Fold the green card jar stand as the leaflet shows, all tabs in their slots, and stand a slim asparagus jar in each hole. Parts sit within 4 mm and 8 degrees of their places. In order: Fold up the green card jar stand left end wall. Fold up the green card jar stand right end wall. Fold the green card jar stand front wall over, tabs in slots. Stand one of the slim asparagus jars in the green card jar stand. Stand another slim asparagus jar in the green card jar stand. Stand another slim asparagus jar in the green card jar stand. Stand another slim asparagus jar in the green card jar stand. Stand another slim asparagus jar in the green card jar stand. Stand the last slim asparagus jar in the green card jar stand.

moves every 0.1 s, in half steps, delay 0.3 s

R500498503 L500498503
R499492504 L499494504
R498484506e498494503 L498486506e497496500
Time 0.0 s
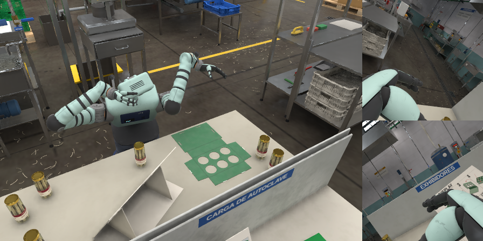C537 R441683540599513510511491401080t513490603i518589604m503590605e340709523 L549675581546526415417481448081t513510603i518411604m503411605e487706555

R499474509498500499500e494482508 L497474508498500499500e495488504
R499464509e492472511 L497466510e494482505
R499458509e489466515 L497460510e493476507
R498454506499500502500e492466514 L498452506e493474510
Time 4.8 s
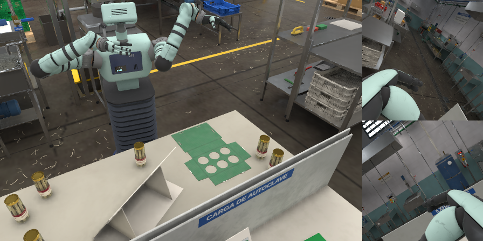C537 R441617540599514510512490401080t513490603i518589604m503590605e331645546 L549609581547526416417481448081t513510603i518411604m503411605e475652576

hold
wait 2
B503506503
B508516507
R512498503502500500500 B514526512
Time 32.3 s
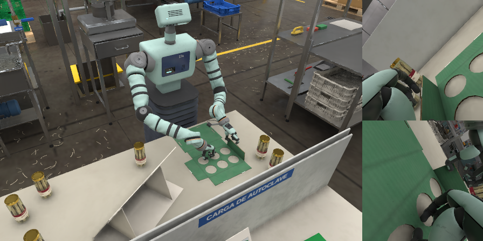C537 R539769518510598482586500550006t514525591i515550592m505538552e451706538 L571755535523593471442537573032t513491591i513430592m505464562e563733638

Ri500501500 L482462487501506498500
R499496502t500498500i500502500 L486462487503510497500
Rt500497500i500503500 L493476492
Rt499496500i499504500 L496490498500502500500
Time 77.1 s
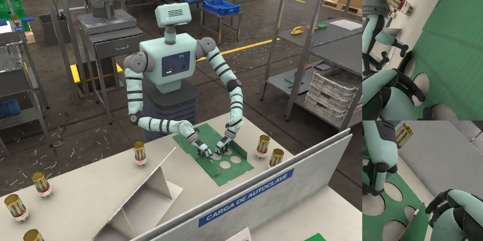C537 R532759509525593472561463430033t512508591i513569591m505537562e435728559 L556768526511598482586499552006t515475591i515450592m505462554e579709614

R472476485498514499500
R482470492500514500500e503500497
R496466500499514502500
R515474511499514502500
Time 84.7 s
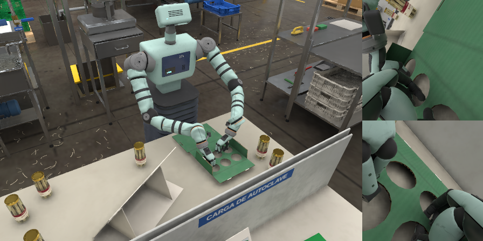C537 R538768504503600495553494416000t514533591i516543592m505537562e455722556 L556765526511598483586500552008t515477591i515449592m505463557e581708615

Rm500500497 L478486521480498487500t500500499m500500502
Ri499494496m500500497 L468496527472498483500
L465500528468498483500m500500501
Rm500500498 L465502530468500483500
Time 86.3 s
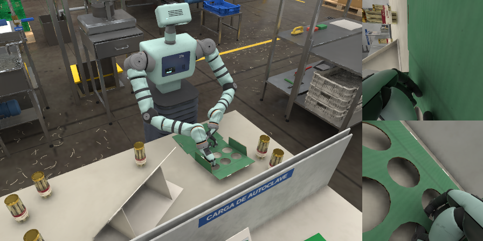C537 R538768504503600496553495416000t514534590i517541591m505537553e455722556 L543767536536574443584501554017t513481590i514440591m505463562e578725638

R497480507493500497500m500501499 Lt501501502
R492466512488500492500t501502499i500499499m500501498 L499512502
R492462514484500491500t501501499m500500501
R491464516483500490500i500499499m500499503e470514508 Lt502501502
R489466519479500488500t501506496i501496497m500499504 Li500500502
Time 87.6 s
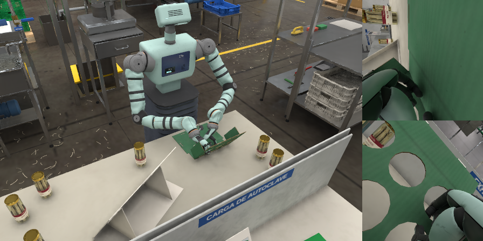C537 R533754511526587458547451427000t514532592i516540591m505538553e439732564 L542767536536574443584501554016t513481590i514441591m505463562e577725637

R487492525474500484500e477512531
R491496516483500488500i502490492 Li499498502
R497498507 Lt505501502
hold
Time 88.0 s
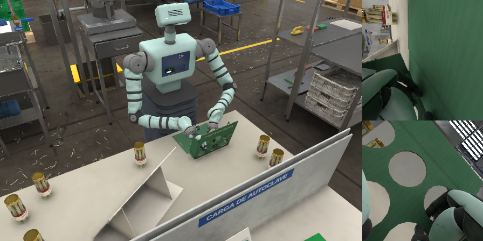C537 R530751516537572441539431439000t514532592i516540591m505538552e433735571 L542767536536574443584501554016t513481590i514441591m505463562e577725637

hold
hold
R504502491516502509500t501508496i501495496 Li499497503
R508504482528502517500t500499500i500499500 Lt506501502
R510508478533502519500i500501500
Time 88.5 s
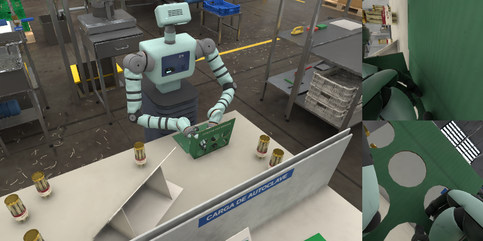C537 R529751517539567437536426443000t514532592i517540591m505538552e431736573 L542767536536574443584501554016t513481590i514441591m505463562e577725637

R511510476534502517500t500498499i500501500
R511514474534500517500t500498499i500502500e532482464
R512516473533500519500t500497500i500502500m500500499e534478458
R516520470533500519500t501493499i499510499m500499502
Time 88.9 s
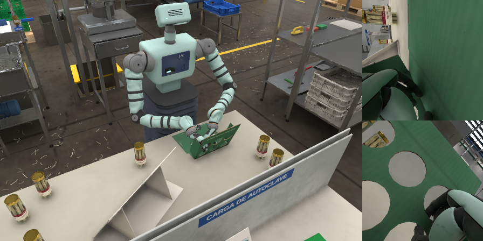C537 R531753513530582451543443430000t514530593i516542592m505538553e435735570 L542767536535574443584501554016t513480591i514441592m505463562e577725637

R518520469532498517500t500489499i498517498m500500505 Lt507502501
R511510481519498511500t500486499i497524496 Li500497502
Rt499489499i498517498m500500505
R494484508i499507500m500500505
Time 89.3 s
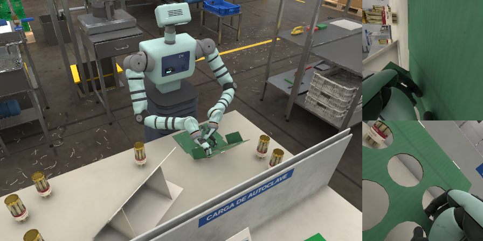C537 R535758508517595472549468419003t514526592i516548592m505537554e444730563 L542767536535574443584501554016t513481591i514441592m505463562e578725637

R489472519 Li499496502
R487462525m500500503 Lt507501501
R484460526i500499501
R490474517 Lt508502501
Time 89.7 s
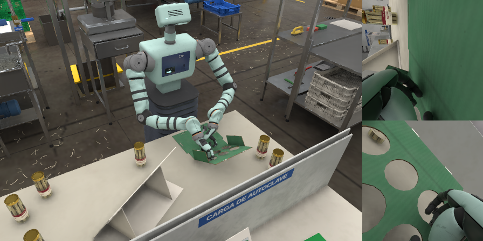C537 R535757508514596478551474418025t513514591i513566590m505537560e447728560 L542767536535574443584501554016t513481590i514441591m505463562e578725637

R498490505
hold
hold
hold
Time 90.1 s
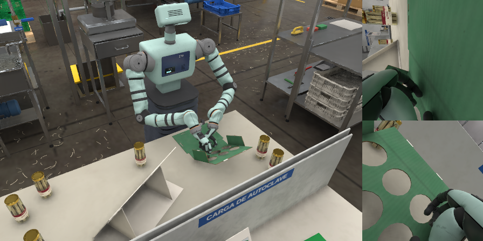C537 R532750512514596477551473418025t513513590i513565591m505537562e445730563 L542767536535574443584501554016t513481590i514440591m505463562e578725637

Lt508502502i499496502
R500500500
R501500498
hold
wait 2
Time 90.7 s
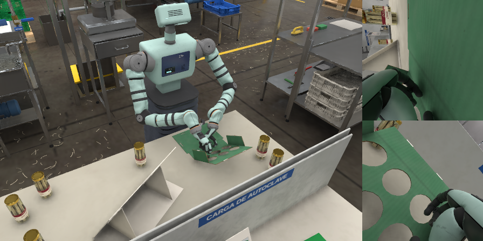C537 R532751512514596478551474418025t513513590i513565591m505537562e445730563 L542767536536574443584500554016t514481590i514440591m505463562e578725637

Rt503502501i500502501m500500501
Rt522513503i500516505m499499513
Rt539531497i502533504m498524538 Lt509503502
Rt541547485i506547493m498568537
Rt524556473i506538487m499587514
Rt500550470i507522488m500570491
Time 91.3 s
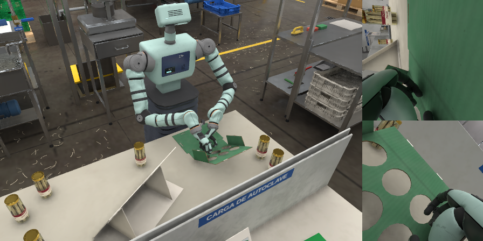C537 R532751512514596477551474418024t518516592i513568593m505536565e445730563 L542767536536574443584500554016t514480590i514440591m505463562e578725637

Rt489532480i505508493
Rt493513491i502500501m500508493
Rt496499502i496481515m500484509
Rt494483510i492455524m500444513
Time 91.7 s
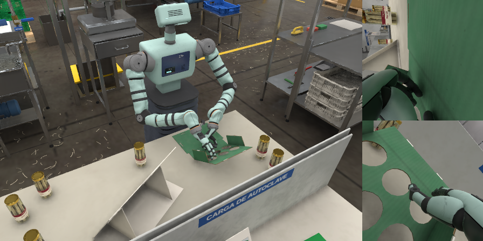C537 R532751512514596478551474418032t561571571i519616586m503615597e445730563 L543767536536574443584500554016t514481590i514440591m505463562e578725637

Rt484471512i493432519m501419487
Rt474462504i497439507m502431466 Lt509504502
Rt474466495i500461498m502463462
Rt482478494i501484497m501491479 Li500497503
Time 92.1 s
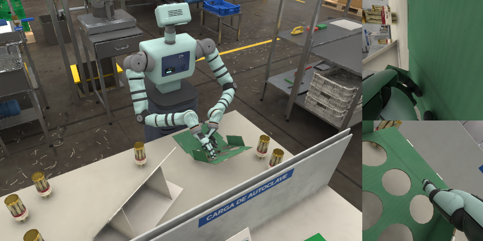C537 R532751512514596478551474418010t550581567i517602598m503605601e445730563 L543767536536574444584500554017t514481590i514440591m505463562e578725637

Rt491490497i501493498m500498493
Rt497497499i501495499m500500495 Lt509504503
R516482490500498500500t499498499i500499500 L503502503500498500500t509510503i499490502
R544454471497492497500t499499499i500499500 L503480503t509515501i498484501
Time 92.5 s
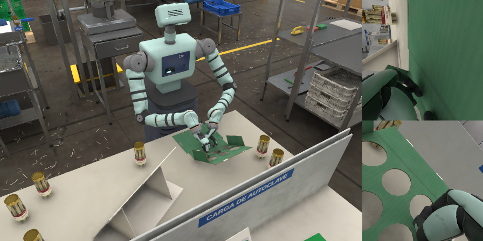C537 R532751512514596478551474418000t523542570i514543605m505537567e445730563 L542767536536574444584500554017t514481590i514440591m505463562e578725637

R565436459495486496500t499499499e544452447 L498462510501492507500t509517500i499486499
R570434457494484495500t499499500 L491454520499486517500t500510499i499496498
R571440455494482495500t499499500 L484454530498482523500t492499499i500503498
R573450454494482495500t499499500 L482454536497478527500t490495500
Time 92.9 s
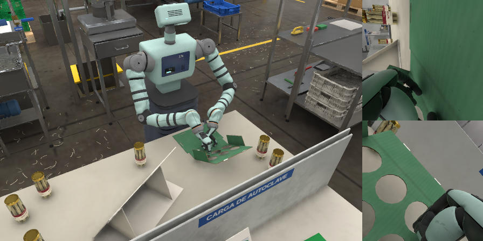C537 R537746509515596477552473419000t520538568i514541605m505537563e449728560 L542765536536575444584500554027t520488592i513432594m505463562e578725637

R579464450492482494500 L479456537498478530500
R585478444493480492500 L480458535498478530500
R564486454494484493500 L480460535498476528500t499499499
R527490479495494496500 L482464536498476528500
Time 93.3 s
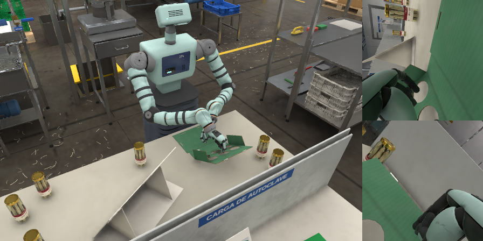C537 R554734499521595476561468428000t518537568i514540605m505537563e461714549 L540756542531579447575514565035t516494592i513429591m505463562e575729645

L479476537498478528500
L477498536498478528500
L480514535498478528500
L482522536498478528500
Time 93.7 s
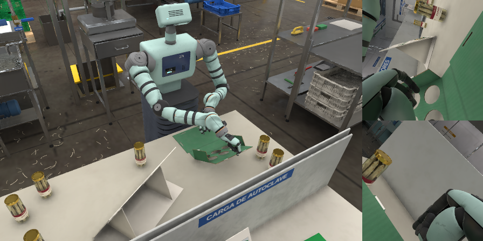C537 R568731490527593475567463436000t518537568i514540605m505537563e472702546 L535748549521584451557531576032t513492591i513430591m505463562e567735654

L480526535498478530500
L480526535498476530500
L482528536499478526500
L483528534498480523500e458496549
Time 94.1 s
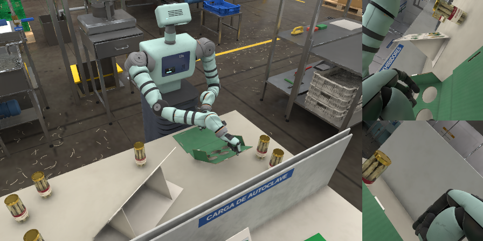C537 R567731490527593474567462436000t518537568i514540605m505537563e472702546 L530750557510587452535542584032t513491591i513430591m505463562e554740666

L486530527498484519500e477496536
L493536516500492511500e487498520
L497534507500498504500e492498507
L497526501e497498501
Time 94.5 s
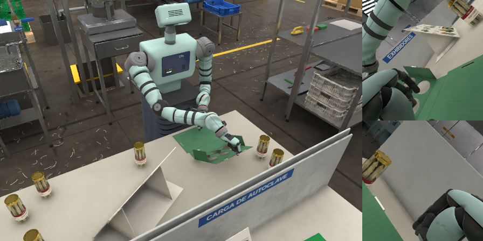C537 R567731490527593474567462436000t518537568i514540605m505537563e472702546 L526756564500587451511549587032t513491591i513430591m505463562e541740678

L497516501
hold
L499506502500500500500
Lt501501500
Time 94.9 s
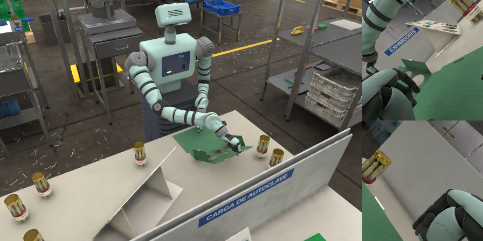C537 R568731490527593474567462436000t518537568i514540605m505537563e472702546 L525764566497587450505550587032t513491591i513430591m505463562e538740681

hold
R501508503
R501528507 Lt501502500
R498532514500498500500
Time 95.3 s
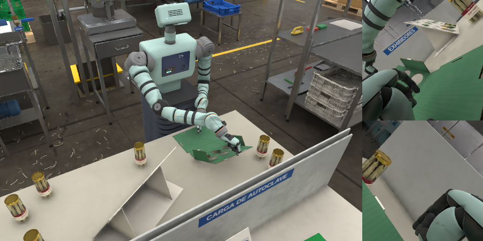C537 R567731490527593474567462436000t518537568i514540605m505537563e472702546 L525764566497587452505549587031t512490591i513430591m505463562e538740681

R491516520
R487494525500496500500 Lt501503500
R482478531500494500500
R477468536500492500500
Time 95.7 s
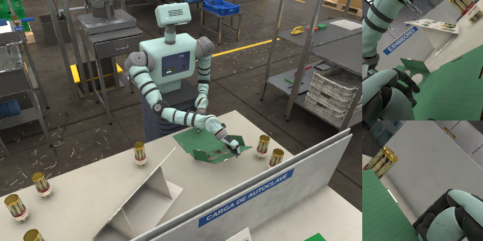C537 R567737492527593474568462437000t518537568i514540605m505537563e472704547 L525764566497588452505548587031t512490591i513430591m505463562e538740680

R477466536500492500500e467514492 Lt502503500
R480466535500494500500e470510493
R480468535500494500500
R479466537502492501500
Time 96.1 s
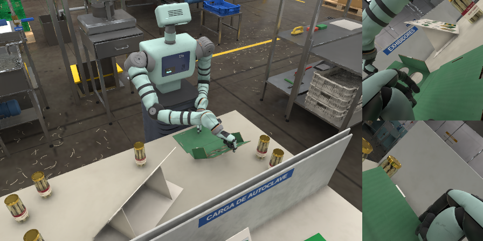C537 R563732498529593475570462440000t518537568i514544606m505537563e466709547 L525764566497588452505548587031t512491591i513430591m505463562e538740680

R479466537502492501500 Lt502503500
R479468537500492500500i501495498
R476468538500490500500i501494498
R473470545500486500500
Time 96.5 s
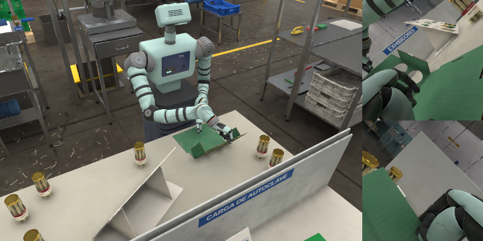C537 R559724506530593477573462443000t518537568i514544606m505537563e459711546 L525764566497588452505548587032t513491591i513430591m505463562e538740680

R469476554500478500500i501494498
R465482559502474501500
R462482560502472501500i501496499
R464482561500470500500i500499500
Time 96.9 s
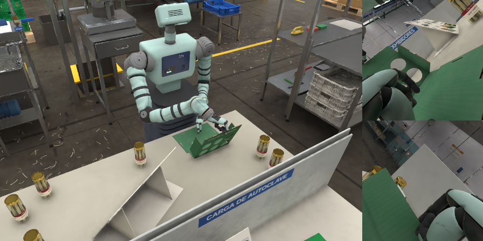C537 R553718515533592480578461451000t518537568i514540604m505537563e454713546 L525764566497588452505548587032t513491591i513430591m505463562e538740680

R464484561500470500500 Lt501504500
R462488564501470498500
R461494568502468496500i500501500
R458502569500466496500
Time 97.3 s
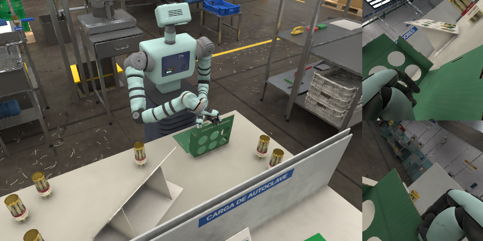C537 R545715528536592487587461469000t518537568i515537604m505537563e444715544 L525764566497588452505548587032t513491591i513430591m505463562e539740680

R458506569498466495500
R460508570497466492500i499500500 Lt502503499
R463514569495466491500t499501500i500501500
R462520566493466492500i500501500
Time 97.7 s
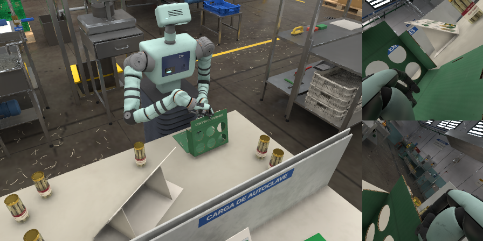C537 R536715543541591495591459490000t518537568i514541605m505537563e432716544 L525764566497587452505548587032t513491591i513430591m505463562e538740680

R462524564491466491500i500499500
R466532561489466491500i501495499e453506523
R470538557487466490500e457506522
R473538551487470490500t499499501e462504520
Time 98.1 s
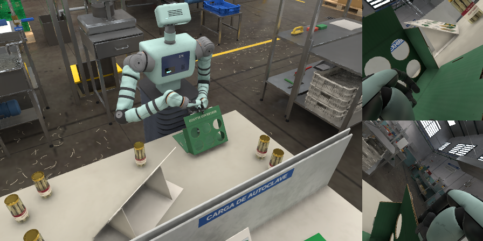C537 R527718557548588501587453515000t518538567i514544605m505537563e420717547 L525764566497587452505548587032t513491591i513430591m505463562e539740680

R474538548486474492500t500499500i501495498e466504522
R476540544485480493500i501495498e469506525
R477540542485486493500e472510529
R482530531489492495500i500497499 Lt502503499
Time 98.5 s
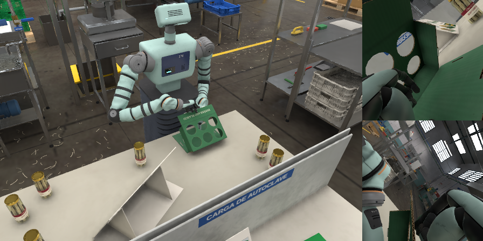C537 R520726569554584504576449540000t517538568i514541605m505537563e410718551 L525764566497588452505548587032t513491591i513430591m505463562e539740680

R492514514496496498500
hold
Ri500499499
hold
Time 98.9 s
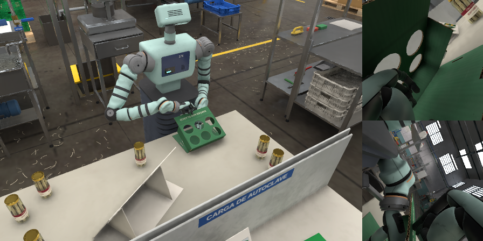C537 R515733577558582501570450551000t517537567i515538604m505537563e404720557 L525764566497588452505548587032t513491591i513430591m505463562e539740680

L505500524497504501500t501495499i501506500
Ri500498499 L512490565497510501500t501491499i501508500
Ri500499500 L517484593496518500500t499497500i500503500
Ri499500500 L519486603497526501500t500495499i501504499m500500497
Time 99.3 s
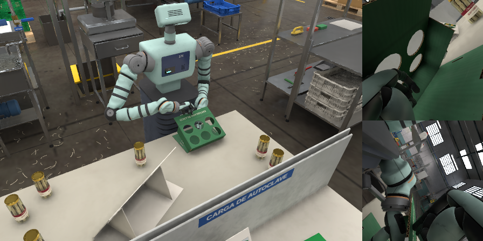C537 R515734577557582502570450551000t517537567i515538603m505537563e403720557 L525764567496588452506548587032t513491591i513430591m505463562e539740680

Ri500499500 L529488596500528500500t500497499i500503499
Ri500499499 L545482580503528499500t501498500i501505500m500500501
R500498500i500498499 L565472560505526498500t500499501i500503501
L581466543508524497500t500498501
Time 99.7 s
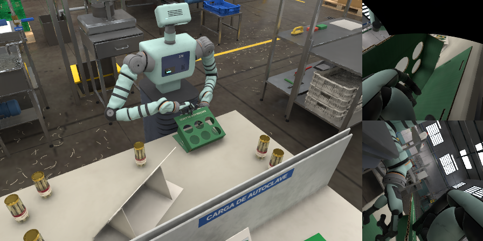C537 R515734577557582502570450551000t517537567i515538603m505537563e403720557 L528762587489587452518549585023t513485590i514436591m505463561e554732696

L587462535508524497500t499500500i500501500
L587458530509524495500t500499500
Ri500498499 L570456514511522494500t500500499i500502499
Ri500497499 L541454488515522491500t501499500i500500501
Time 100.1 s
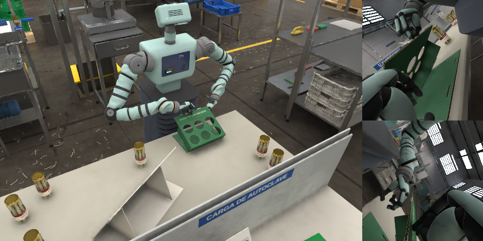C537 R515734577557582502570450551000t517537567i515537603m505537563e403720557 L542756600482589459535545582018t514482591i514440592m505464562e584711701

R497502503498500499500 L517452466517522488500i500499500
R491512509496500498500 L498450446518522484500i500499500e537426389
R488518517497500497500 L483448435519524482500e525444386
R487520518495500496500 L476448432521526483500e515454384
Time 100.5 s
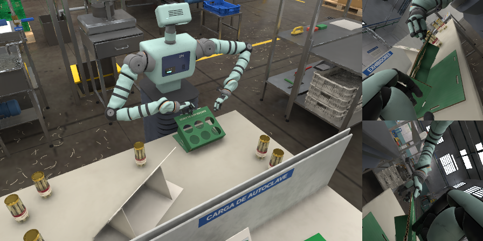C537 R515734577557582502570450551000t517537567i515536603m505537563e403720557 L555747601481594470551535578017t514482590i514441592m505463563e606680688

R487522518495500498500i500499499 L475452429521524483500e504462383
R489522519496500498500 L470462425517522486500e495478388
R490520517496500498500 L468478420513520491500e486496390
R492518512 L465498416509516495500
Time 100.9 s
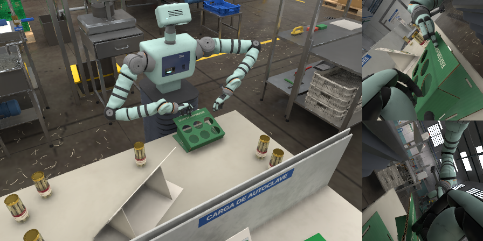C537 R513738580559581499569450553000t517537567i515535603m505537563e401722561 L553737587489599488568516571017t514481591i514440591m505463563e613666664

R494516508 L464510414506512496500
R494514508 L465514412503510497500
R493514510 L464516414503510497500
R493516510 L464516414503510497500
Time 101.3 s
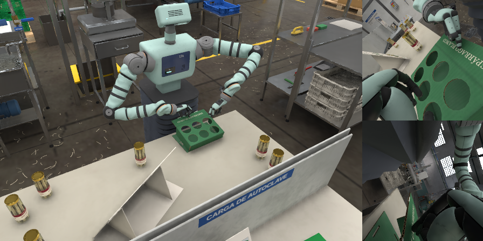C537 R512743583560580497568450554000t517537567i515535602m505537563e398724566 L547735569495600499578505562017t514481591i514440591m505463563e610665639

R494512508i500498499 L467520422503508497500
R498506505 L474528440503506499500
L484536462501504498500
Ri500497499 L494544484
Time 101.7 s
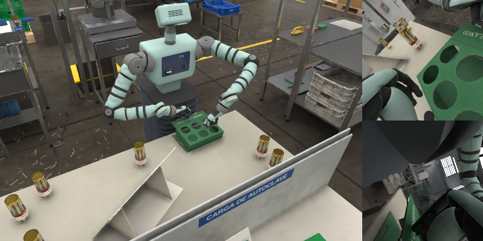C537 R511747584560580497568450554000t517537567i515535602m505537563e397724568 L540739550497600504584501555017t514481591i514440591m505463563e601671619

L501542498
L501524503
hold
hold
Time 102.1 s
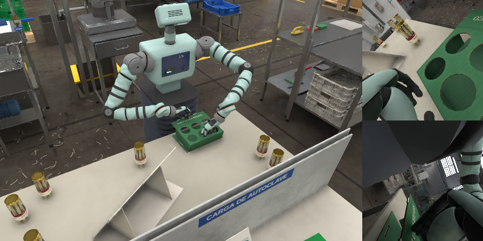C537 R510747584560580498568450554000t517537567i515534602m505537563e397724568 L537748542498600506585499552017t514481591i514440591m505463563e593679610

Ri500499499 L501498503
hold
Ri500500499
Ri500501500 L502498501
Ri500500501
